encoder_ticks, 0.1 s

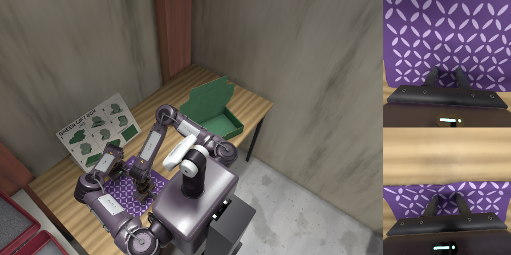R joints 101 1 -127 105 -52 1 8, 350 12 794, 0 0 -100, -6 100 0, 44. L joints 93 1 -125 64 -59 17 -19, 545 24 794, 0 0 -100, -6 100 0, 44. Torso joints 706. Base. Camera -177 302 2073, 40 -50 -77, -77 -64 1
3196,2059,605,3248,1457,2061,2137,44,3104,2059,621,2777,1381,2245,1828,44,706,0,0,2048

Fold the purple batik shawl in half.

3194,2059,603,3246,1458,2060,2136,41,3100,2058,618,2772,1384,2245,1826,41,705,0,0,2048
